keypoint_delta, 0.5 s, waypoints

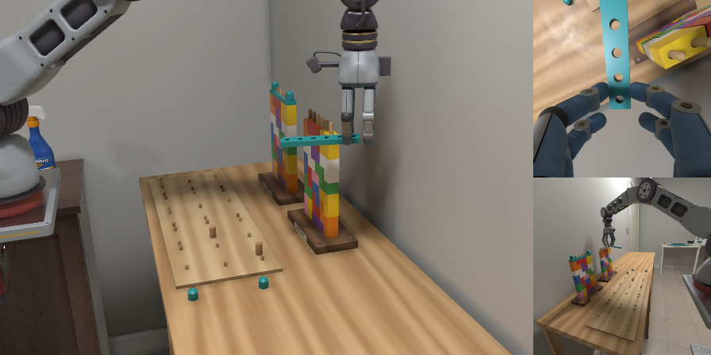R 154 294 1003, 1 100 0, 19 -1 98, 18, tips 19 -20 149, 18 14 147, -18 26 146, -18 -26 147. Camera 1386, -1 35 94, 100 4 0

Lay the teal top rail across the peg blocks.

R461456528489501522510501478t500509497i500485494m500500500r500500499
